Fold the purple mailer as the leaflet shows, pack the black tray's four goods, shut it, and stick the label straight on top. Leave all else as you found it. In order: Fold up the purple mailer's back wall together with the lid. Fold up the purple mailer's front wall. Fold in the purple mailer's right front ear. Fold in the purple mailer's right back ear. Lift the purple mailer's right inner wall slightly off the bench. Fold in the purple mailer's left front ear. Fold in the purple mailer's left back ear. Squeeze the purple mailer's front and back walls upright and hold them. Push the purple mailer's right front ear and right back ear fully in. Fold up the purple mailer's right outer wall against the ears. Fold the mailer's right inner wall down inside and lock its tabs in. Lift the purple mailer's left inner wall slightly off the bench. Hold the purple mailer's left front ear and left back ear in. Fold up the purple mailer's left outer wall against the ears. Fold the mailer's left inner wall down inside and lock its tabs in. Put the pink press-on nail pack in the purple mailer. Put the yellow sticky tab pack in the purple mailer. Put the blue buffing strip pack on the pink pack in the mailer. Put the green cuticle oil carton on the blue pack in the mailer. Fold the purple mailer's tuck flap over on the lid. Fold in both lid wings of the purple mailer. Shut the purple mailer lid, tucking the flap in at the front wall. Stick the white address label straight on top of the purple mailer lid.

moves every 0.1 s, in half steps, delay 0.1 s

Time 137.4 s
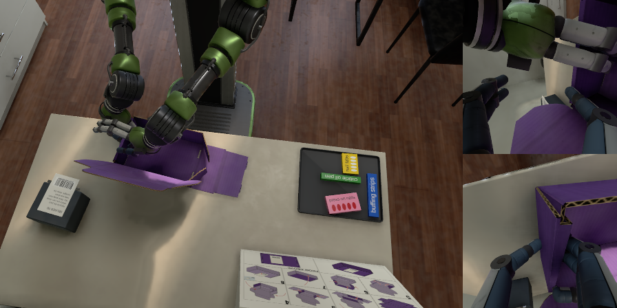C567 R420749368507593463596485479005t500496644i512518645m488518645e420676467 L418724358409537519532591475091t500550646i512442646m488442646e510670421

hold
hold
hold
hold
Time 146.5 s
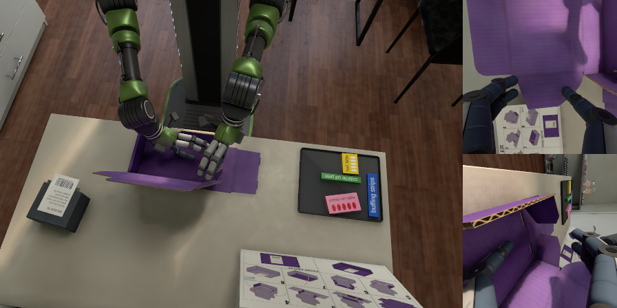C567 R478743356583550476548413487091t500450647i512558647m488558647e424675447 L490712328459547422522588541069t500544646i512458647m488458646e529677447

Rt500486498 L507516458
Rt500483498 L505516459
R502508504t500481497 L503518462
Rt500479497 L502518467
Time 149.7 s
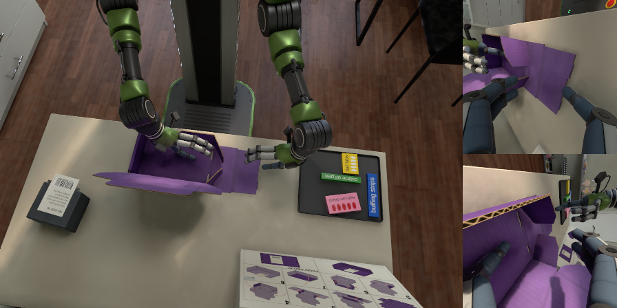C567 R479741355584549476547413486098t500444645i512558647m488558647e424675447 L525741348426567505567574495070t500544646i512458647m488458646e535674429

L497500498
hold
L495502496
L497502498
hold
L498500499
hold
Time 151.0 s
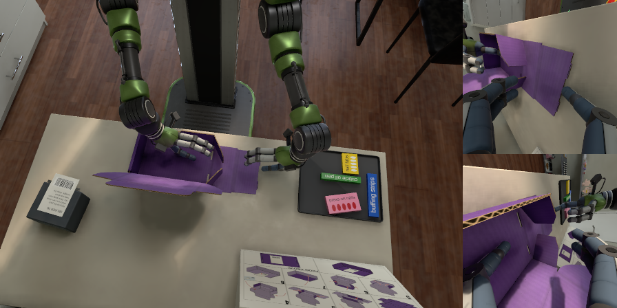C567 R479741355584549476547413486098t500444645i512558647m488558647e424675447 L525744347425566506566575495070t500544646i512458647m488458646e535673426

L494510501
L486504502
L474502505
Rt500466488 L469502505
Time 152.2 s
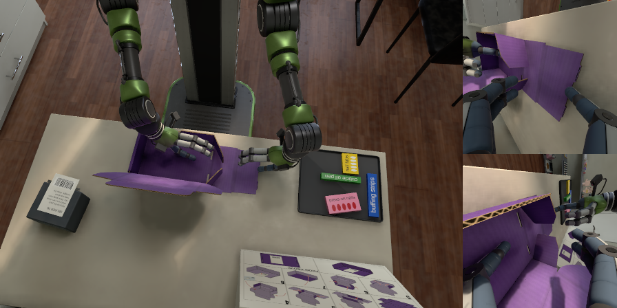C567 R479741355583550476548413486098t500443645i512558647m488558647e424675447 L520743348428569505569572495076t500550645i512458647m488458646e533674429

L472460504499500492500t500491500
L468462503500500490500t500489500
L464464505502500491500t500489500
L461468506500500493500t500488500
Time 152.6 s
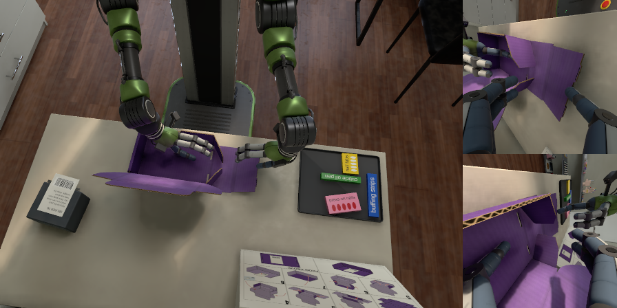C567 R479741355583550476548413486098t500443645i512558647m488558647e424675447 L517735348434575505575566495074t500548645i512458647m488458646e532675432

L458472506500500493500
L455476507500500493500t500490500
L458478506499500494500t500492501
L475474504500498500500
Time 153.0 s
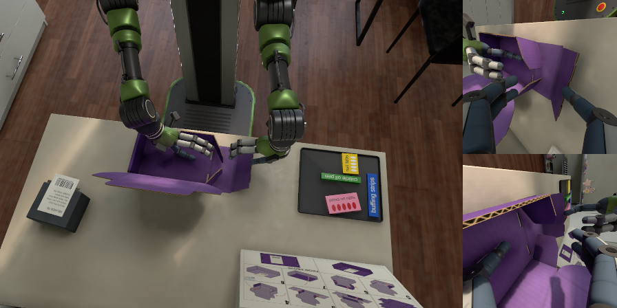C567 R479741355583550476548413486098t500443645i512558647m488558647e424675447 L512731349438578504578562494066t500541645i512458647m488458646e530675433

L504472498501496508500t500499501
L547482490502492514500t500505500
L581504485502490521500t500507500
L591542485503488527500
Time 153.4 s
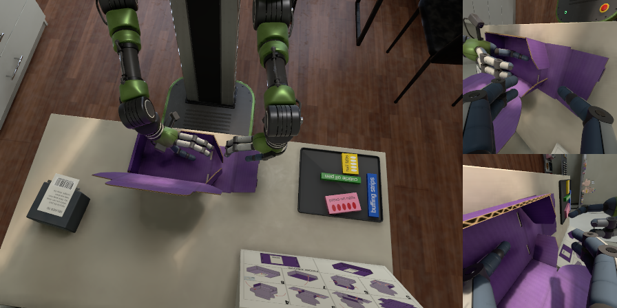C567 R479741355584549476547413486098t500443645i512558647m488558647e424675447 L515728348433575503574567497066t500541646i512458647m488458646e531675433

L580572487501488533500
L550588493501490533500
L521584498499490532500
L504560501
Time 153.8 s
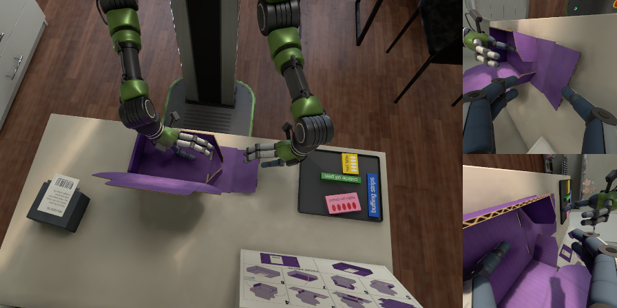C567 R479741355583550476548413486098t500443645i512558647m488558647e424675447 L525740347421561499561579502069t500544646i512458647m488458646e536674428

hold
hold
hold
L497502500500500500500
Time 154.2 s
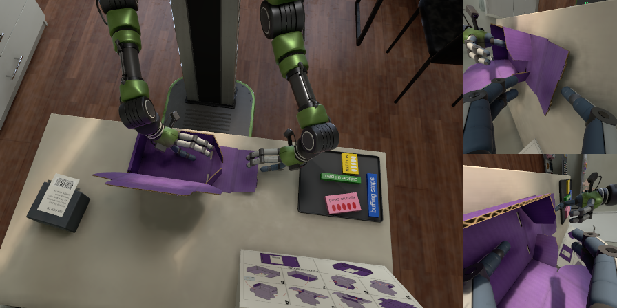C567 R479741355583550476548413486098t500443645i512558647m488558647e424675447 L525744347418557497557582502069t500544646i512458647m488458646e537674427

hold
hold
R495500506
R495480506
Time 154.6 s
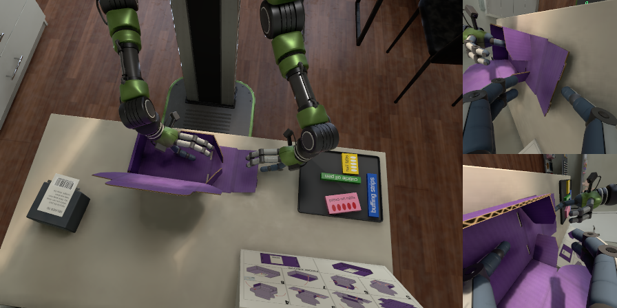C567 R480740355583550476548413486101t500440645i512558647m488558647e424675447 L525744347418557498557582502069t500544646i512458647m488458646e537674427

R494460508
R493452510 L497498500
R494456508t500484493
R498462506500500503500t500497499
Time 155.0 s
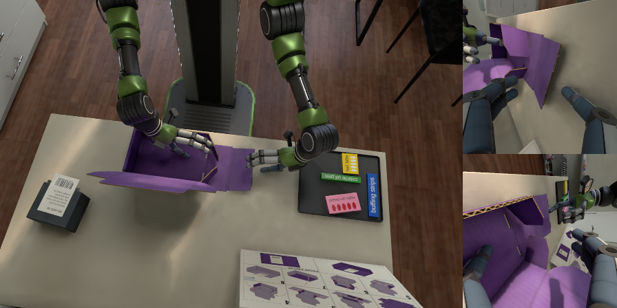C567 R479734356583550476548413486126t500414636i512558647m488558647e423676450 L525744346418557498557582502069t500544646i512458647m488458646e537674427

R509482502504500518500t500519508
R520502500511502536500t500525509
R528516496516502549500t500523507
R532522494518504556500t500513503
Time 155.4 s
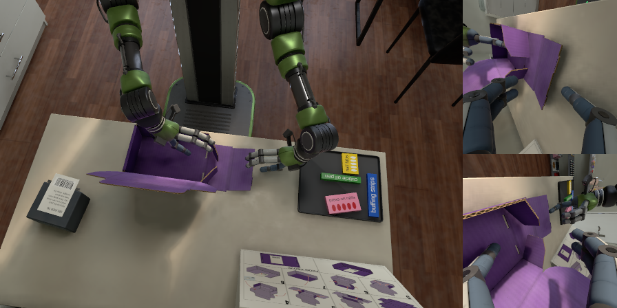C567 R481734356575563478560422482106t500435644i512558647m488558647e425675447 L525744347418557498557582502069t500544646i512458647m488458646e536674427

R532524494519504559500
R532524497516504559500
R530522497515502556500
R527518497513502550500
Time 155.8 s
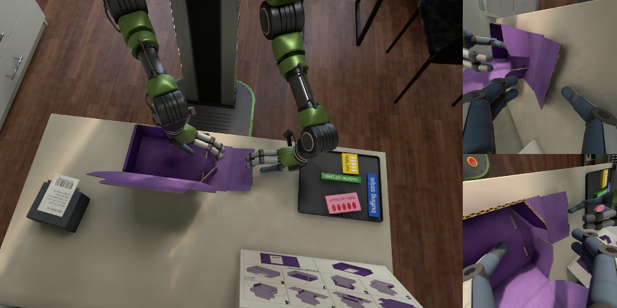C567 R485739355551585484581447474101t500440645i512558647m488558647e433672436 L525744346418557498557582502069t500544646i512458647m488458646e537674427

R521514498511502538500
R516510499509502529500
R507506500506500519500
R502504501503500510500
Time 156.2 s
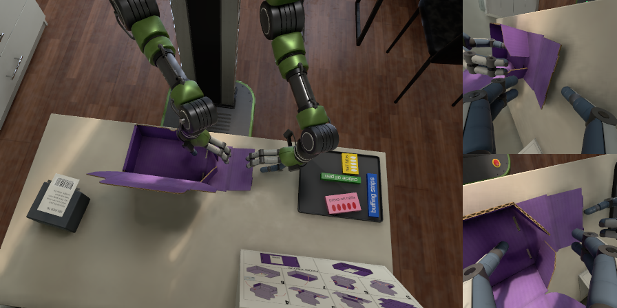C567 R488741354534593489589464471101t500440645i512558647m488558647e441668429 L525744346418557498557582502069t500544646i512458647m488458646e537674427

hold
hold
hold
hold
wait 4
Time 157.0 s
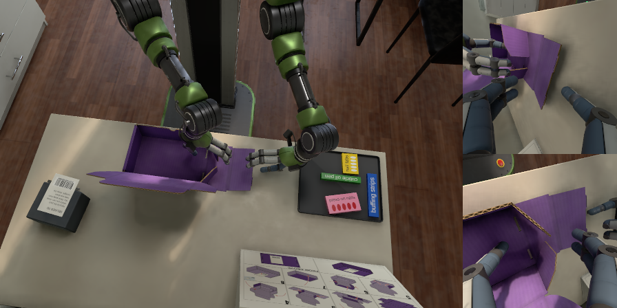C567 R488741354533594489589465471101t500440645i512558647m488558647e442667428 L525744346418557498557582502069t500544646i512458647m488458646e537674427

R481506508500498500500
R469514512
R469526512
R480532507
R491538506
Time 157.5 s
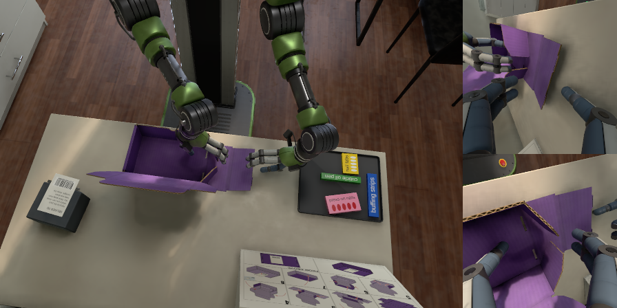C567 R485744355533594490589465472101t500440645i512558647m488558647e439668430 L525744347418557498557582502069t500544646i512458647m488458646e537674427

R495538504
R498528503
hold
hold
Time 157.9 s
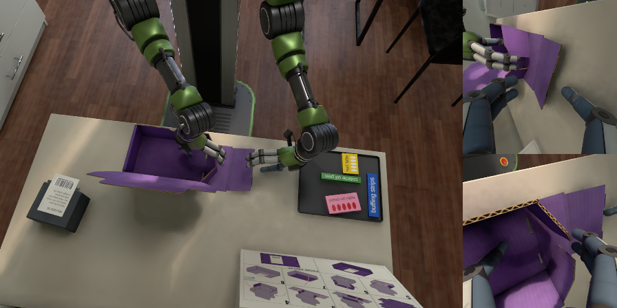C567 R484748356532594490590467471100t500441645i512558647m488558647e440668429 L525744347418557498557582502069t500544646i512458647m488458646e537674427

Rt500499501
hold
hold
hold
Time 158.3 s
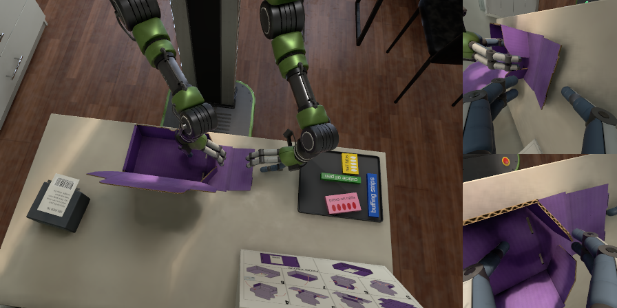C567 R484748356530595490590468471099t500442645i512558647m488558647e441667428 L525744347418557498557582502069t500544646i512458647m488458646e537674427

Ri500484501
Ri500481501
Ri500484502
Ri500487502
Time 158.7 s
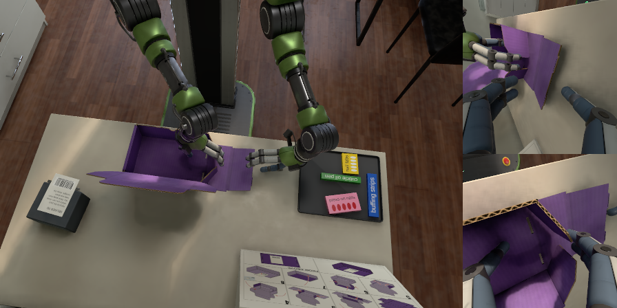C567 R484748356530595490590468471091t500442645i512541648m488558647e441667428 L525744347418557498557582502069t500544646i512458647m488458646e537674427

Ri500487501
Ri500486500
Ri500486500
Ri500486499
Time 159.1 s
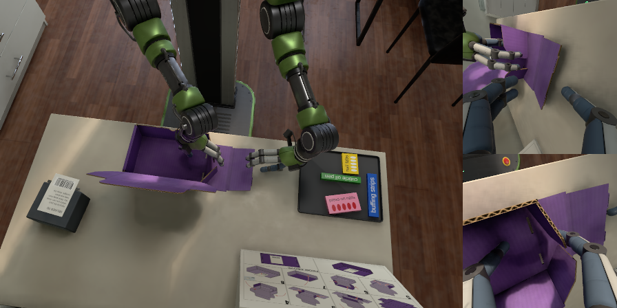C567 R484748356530595490590468471083t500442645i512526649m488558647e441667428 L525744347418557498557582502069t500544646i512458647m488458646e537674427

Ri500487499
Ri500486498
Ri500486498
Ri500486497
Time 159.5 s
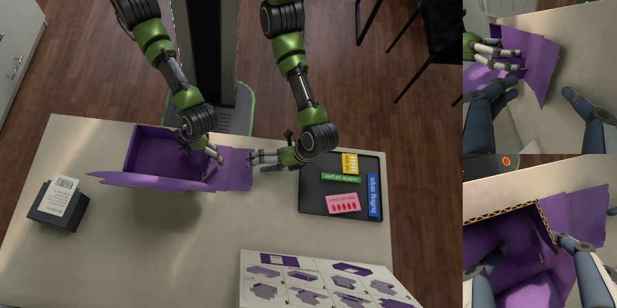C567 R484748356530595490590468471077t500442645i512513648m488558647e441667428 L525744347418557498557582502069t500544646i512458647m488458646e537674427

Ri500486496
Ri500485495
Ri500489495
Ri500497498
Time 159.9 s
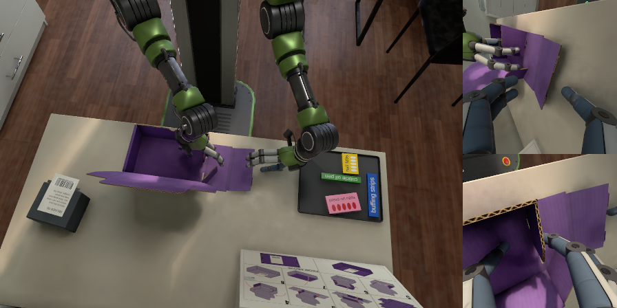C567 R484748356530595490590468471070t500442645i512499644m488558647e441667428 L525744347418557498557582502069t500544646i512458647m488458646e537674427

R498512499498506493500i500507501
R496512495498516493500i500512503
R494512491498528493500i500514504
R493514490498534493500i500516504
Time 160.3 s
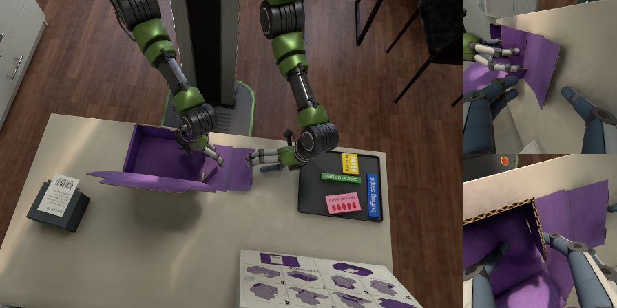C567 R483748354529595487587468463076t500442645i512510647m488558647e441667427 L525744347418557498557582502069t500544646i512458647m488458646e537674427

R492514491498530493500i500508503
Ri500498500
Ri500492499
Ri500488497
